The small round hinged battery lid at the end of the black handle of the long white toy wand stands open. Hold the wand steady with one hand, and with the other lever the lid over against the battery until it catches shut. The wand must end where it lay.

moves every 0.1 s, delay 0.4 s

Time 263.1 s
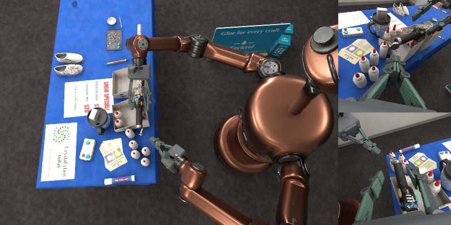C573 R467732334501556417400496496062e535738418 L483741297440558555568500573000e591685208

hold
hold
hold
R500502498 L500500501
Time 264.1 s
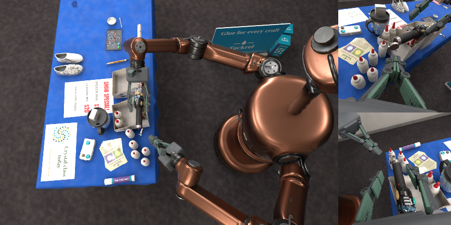C573 R466733333501558419400495494062e534739417 L482742298441559555568500573000e589685210

R500517488500500499483 L494506507e491505504
R500512491 L494506507e489510501
R500508494500500500460 L494506506e489512499
R500504497500500500460 L496504505500499500500e491510499
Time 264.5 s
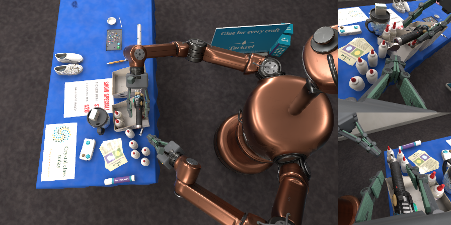C573 R465741328501558419400495494062e534743415 L480744300441559555568500573000e587685212

R501502499500500500460 L497502503
R501501500500500500460
R500500500
hold
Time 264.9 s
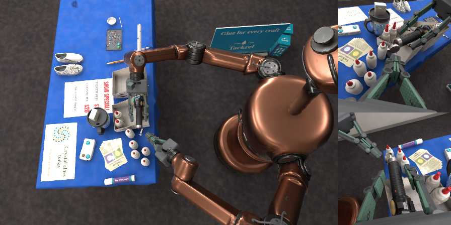C573 R465745325502558419400495494044e533745414 L477746302440559554567500574000e583688213

hold
hold
hold
hold
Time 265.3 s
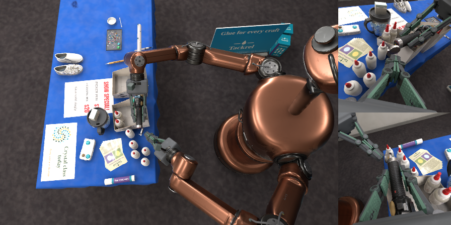C573 R465745325502558418400495494030e533745414 L477747303440559554567500574000e583689213

hold
L497499501501500501500
L494500503502501502500
L489501503505504505500
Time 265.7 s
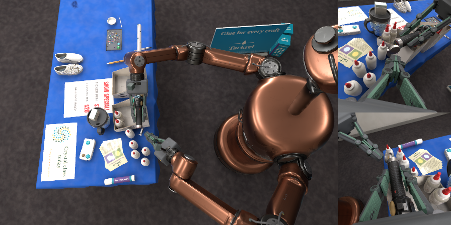C573 R465745325502558418400495495030e533745414 L477747303440559554567500574000e583689213

L484503501508507508500
L481503500511510510500
L479503499512512510500
L482502501510511509500e486554486
L485501504507509507500e489535496
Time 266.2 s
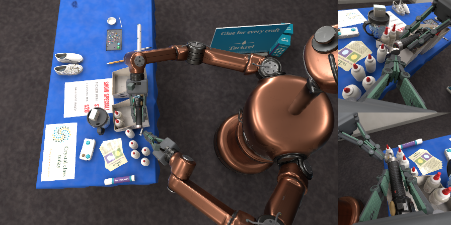C573 R465745325502558418400495494030e533745414 L474747304440554559570500572000e580696210

R501500500 L491499505e492515502
L496499506e496504503
L499499505501501501500e497500503
R502500498
